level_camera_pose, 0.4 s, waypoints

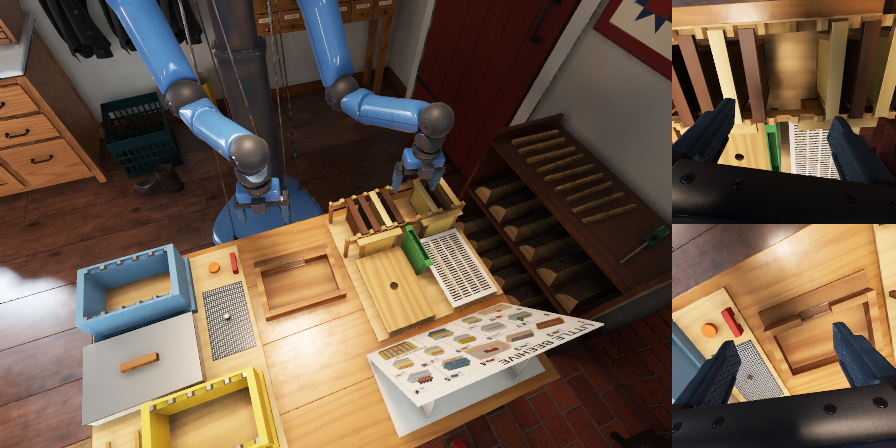R -155 716 493, 0 100 0, 99 0 12, 94. L 240 716 609, 0 100 0, 99 0 12, 94. Base. Camera 921, 3 83 55, 100 -4 0
R461679373500600500599500512094 L560679402500600500599500512094 B500500500

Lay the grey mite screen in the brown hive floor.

B528491611
